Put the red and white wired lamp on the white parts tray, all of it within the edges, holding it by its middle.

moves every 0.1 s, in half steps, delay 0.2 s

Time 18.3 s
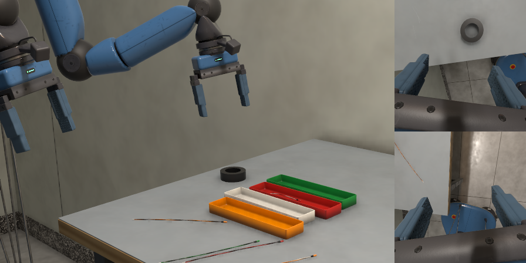C513 R431566520528596492442510419094e350539561 L511578617515599492406512468094e427546633

hold
B501504500
B504515500
R503500501 B507529500
L509506503 B510540500
B512548500
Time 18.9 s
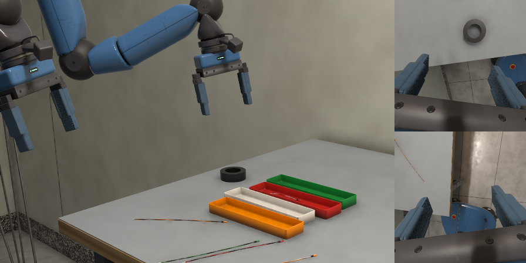C513 R435565522528596493442511419094e356539563 L515577619516598493406513468094e433546635

B514552500
B513551500
B511544500
B508533500
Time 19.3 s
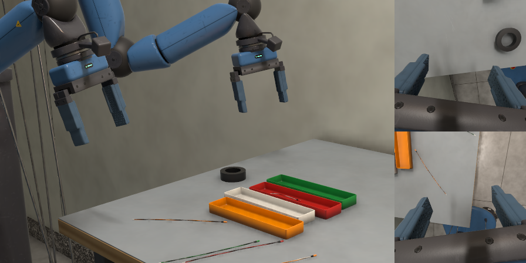C513 R460566529527596492442510419094e378539569 L540579626515599492406511468094e455546641

B505520500
hold
hold
hold
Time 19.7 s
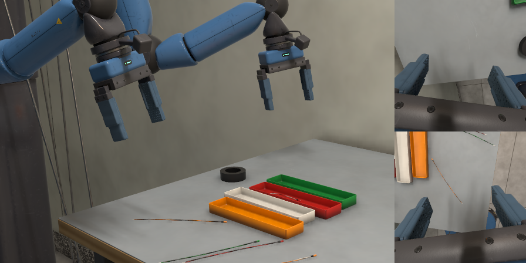C513 R470566532527596492442510419094e388539572 L550579629515599492406511468094e465546644

hold
hold
hold
hold
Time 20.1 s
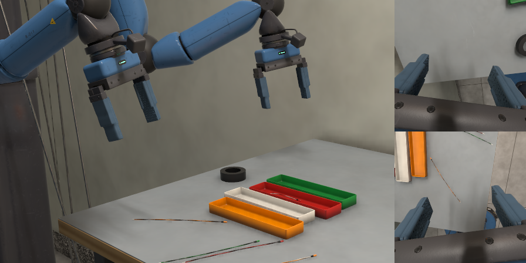C513 R468566531528596492442511419094e387539572 L548578628515599492406512468094e465546644

hold
hold
hold
L496500489494506502500
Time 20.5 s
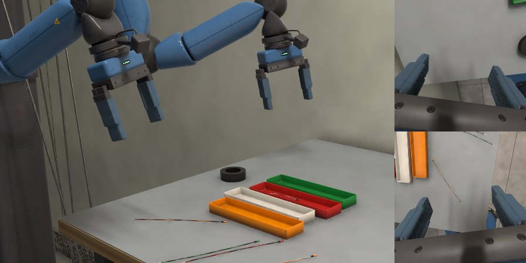C513 R469566532528596492442510419094e387539572 L548578629515599492406512468094e465546644

L494502475489512504500
L491504459482520504500
L487504447477526506500
L484504444475526506500
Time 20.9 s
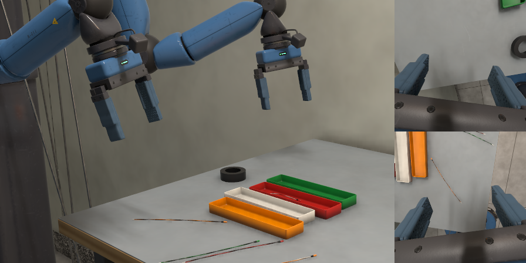C513 R468566532528596492442510419094e387539572 L547578623512598483403508475094e465546644

L484502444475526506500
L484502444475528506500
L486504444475528506500
L486504446475528506500
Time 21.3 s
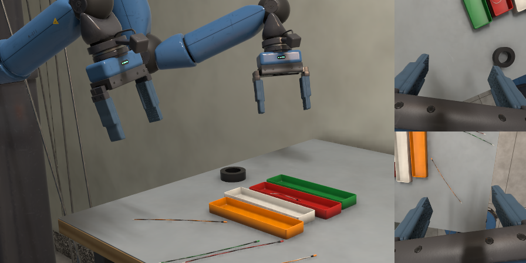C513 R468566532528596492442510419094e387539572 L543579611501593464400500495094e466546643

L486504446475526506500
L486504446475526506500
L486502446475528506500
L486502446477528506500
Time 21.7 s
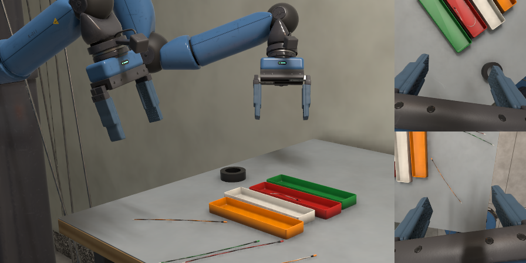C513 R468566532528596492442510419094e387539572 L540581599487585448401495516094e470545642

L484504446477526508500
L487504447475526506500
L487504447475526506500
L487502447475528506500
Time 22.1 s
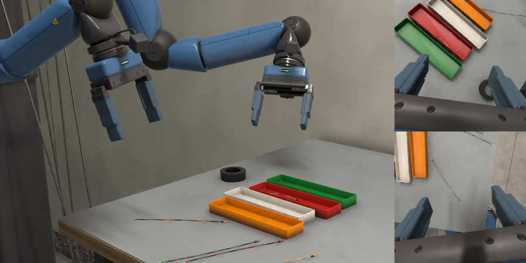C513 R468566532528596492442510419094e387539572 L537581588473575439406495535094e474544641

L487504449477526506500
L489504460480520504500
L492502471487514504500
L496500487492508503500
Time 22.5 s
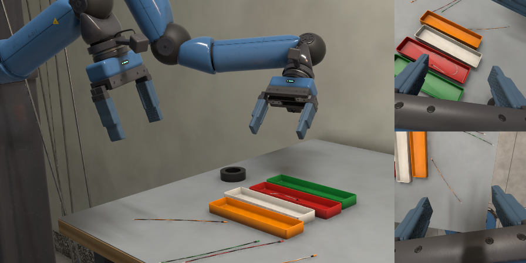C513 R468566532528596492442510419094e387539572 L534582576456560433416499555094e483540636

hold
hold
L500498500
hold
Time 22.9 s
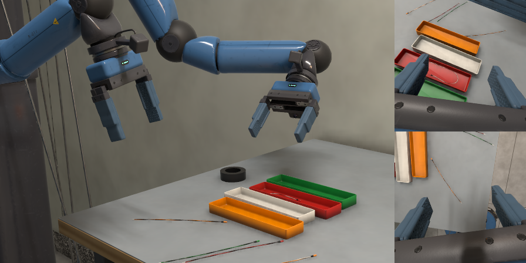C513 R468566532528596492442510419094e387539572 L533583574453557433419500558094e485539635

hold
R500504500 L500506500
R500518500e500518500 L500518500e500518500
R500534500e500536500 L498532501e500536500
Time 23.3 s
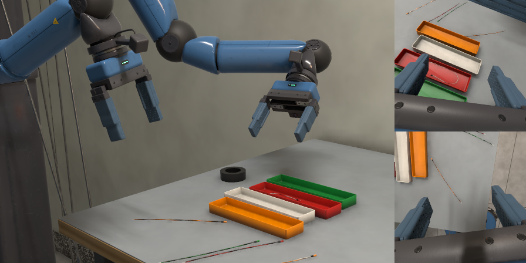C513 R468566532528596492442510419094e387539572 L533583574453557433418500558094e485539635

R498542501e500544500 L498540501e498544501
R500536500e502540499 L500538500e500542500
R500526500e502530499 L500528500e500530500
hold
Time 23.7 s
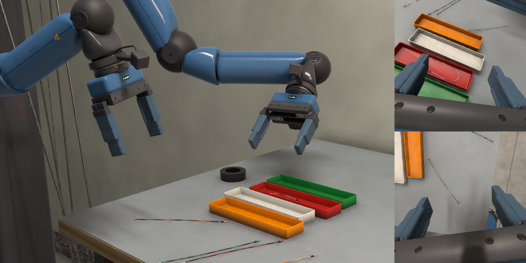C513 R468574532527596492442510419094e387548572 L533591574453557433418500558094e485547635

hold
hold
hold
hold
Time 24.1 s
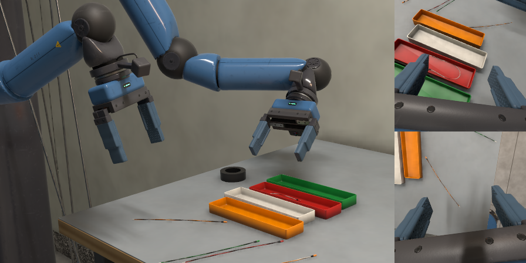C513 R468575532528596492442510419094e387549572 L533592574453557433418500558094e485549635

L494508494502508499460
L483518487505516496460
L475536483506524494460
L473550482508530493500
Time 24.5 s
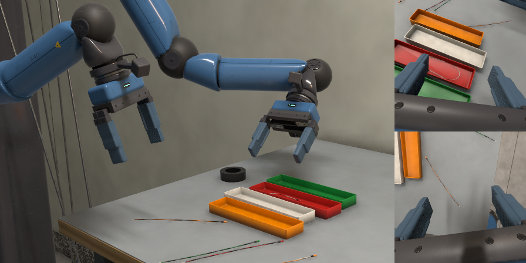C513 R468576532528596492442510419094e387549572 L531594573449559437422500563094e486548634

L483548487506524494460
L492538494505514496460
L496520499503506497460
L500504500501502497472
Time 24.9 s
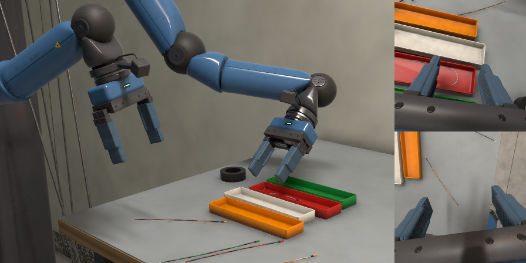C513 R468576531528596492442510419094e387549572 L527604570442563448433500575054e489545629

hold
L500498500500500500500
hold
hold
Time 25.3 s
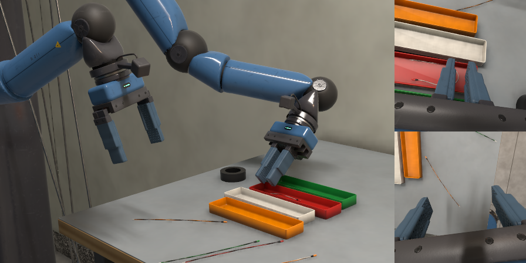C513 R468576532528596492442510419094e387549572 L527605570442564450435500576019e490544628

L498510501500500500494
L498520501
L498520501
L500516500
L500512500
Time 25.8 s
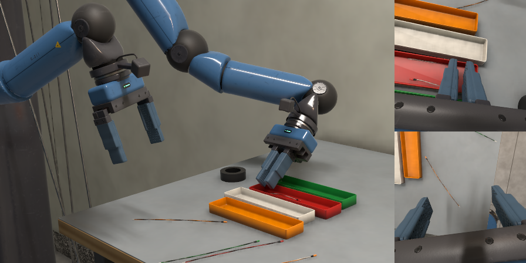C513 R468576532528596492442510419094e387549572 L527608570442564450435500576013e491543628

L500510500
L500508500
L500506500
hold
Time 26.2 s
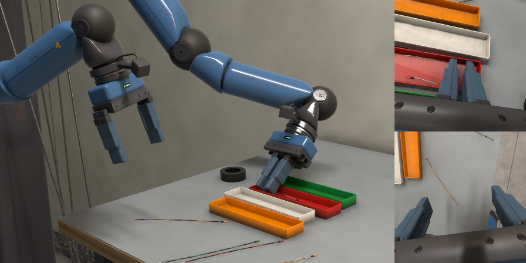C513 R468576532528596492442510419094e387549572 L527610570442564450435500576013e493542627

hold
L500508500500500500493
hold
hold
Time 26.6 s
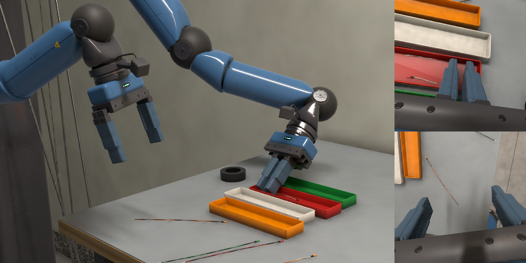C513 R468575532528596492442510419094e387549572 L527610570442564450435500576013e493542627

hold
hold
hold
hold
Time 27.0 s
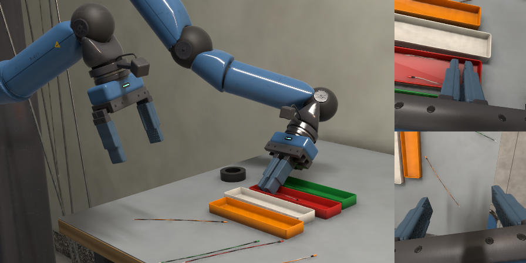C513 R468576532528596492442510419094e387549572 L527610570442564450435501576002e494542627

hold
L496498501
L498488501
L501472497
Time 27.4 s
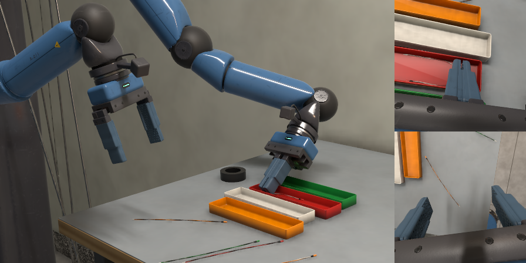C513 R468576532528596492442510419094e387549572 L527610570442564450435501576002e494542627

L504456494500498500500
L513444483501488502500
L523438473501480502500
L532446464503474503500
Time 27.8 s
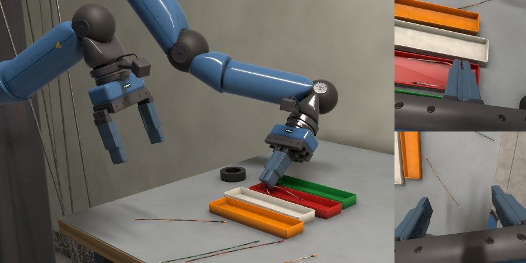C513 R468576532528596492442510419094e387549572 L528603569443564449433500575002e490544628

L539460458504468505500
L537470458504466505500
L532476464504466507500
L527472472504468511500
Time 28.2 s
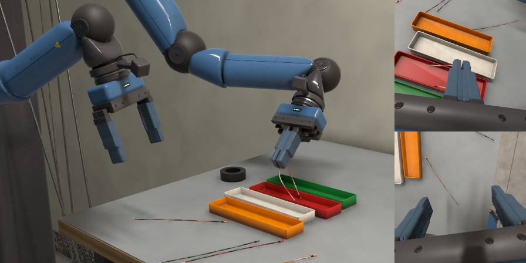C513 R468576532528596492442510419094e387549572 L535593561453564439419496559002e490544627

L520466479504468513500
L512462485505468515500
L503462491506468517500
L495472485506470517500
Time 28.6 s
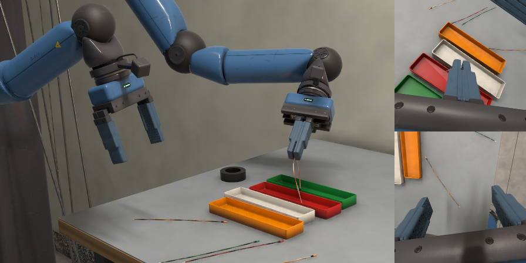C513 R468576532528596492442510419094e387549572 L541586554464564432408487537002e488545627

L487486475504472520500
L478492465503474522500
L470496461501476523500
L473500465499476523500
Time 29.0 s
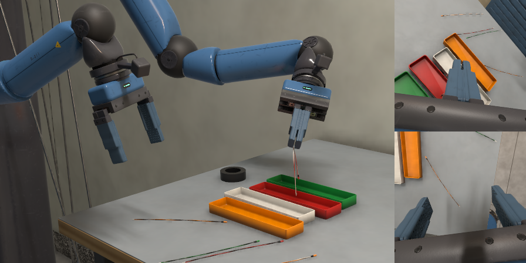C513 R468576532528596492442510419094e387549572 L540581551470562428405474517002e485547628

L478502472499476523500
L485504480499478522500
L489508487499482517500
L496508493499490511500
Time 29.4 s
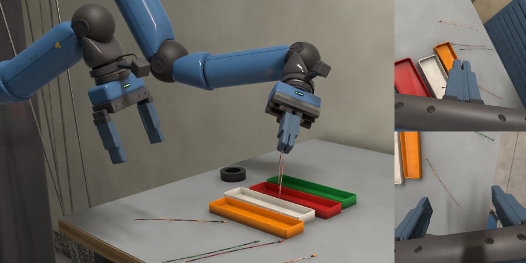C513 R468576531528596492442510419094e387549572 L534581543473558423410457499002e480549627

L499502498
hold
hold
hold
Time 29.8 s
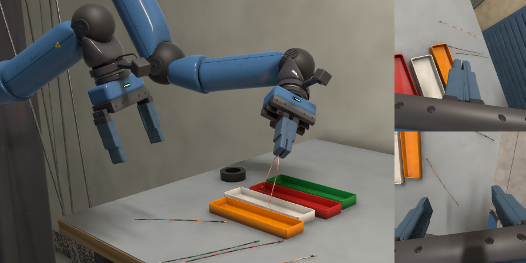C513 R468576532528596492442510419094e387549572 L533582542475555421414450492002e478550628

hold
hold
hold
hold
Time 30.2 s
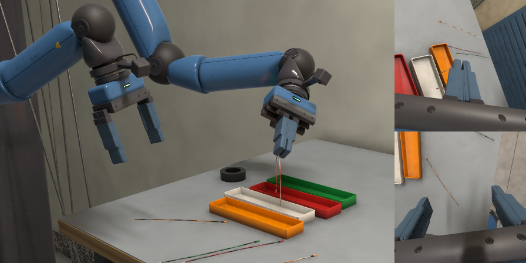C513 R468576532528596492442510419094e387549572 L533582542475555421414450492002e478550628

hold
hold
hold
hold
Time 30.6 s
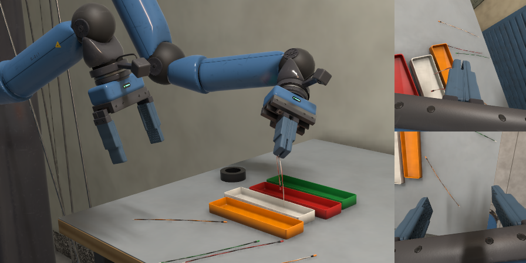C513 R468576532528596492442510419094e387549572 L533582542475555421414450492002e478550628

hold
hold
hold
hold
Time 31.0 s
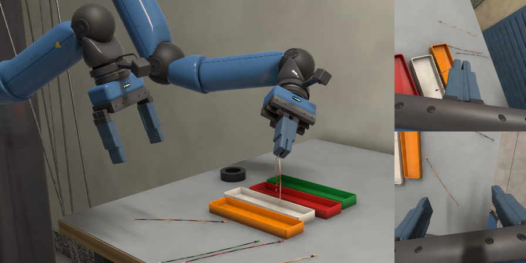C513 R468576532528596492442510419094e387549572 L533582542475555421414450492002e478550628

hold
hold
hold
hold
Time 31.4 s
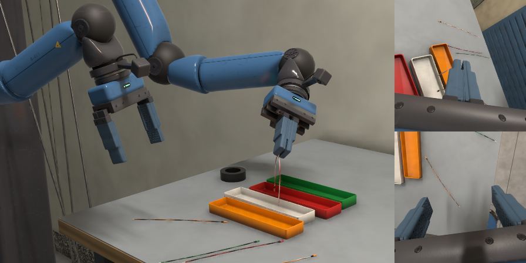C513 R468576532528596492442510419094e387549572 L533582542475555421414450492002e478550628

hold
hold
hold
hold
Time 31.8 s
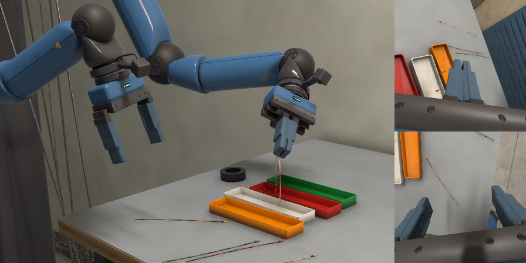C513 R468576532528596492442510419094e387549572 L533582542475555421414450492002e478550628

hold
L499510503500508500500
L497520505499516498500
L499526504499514498500
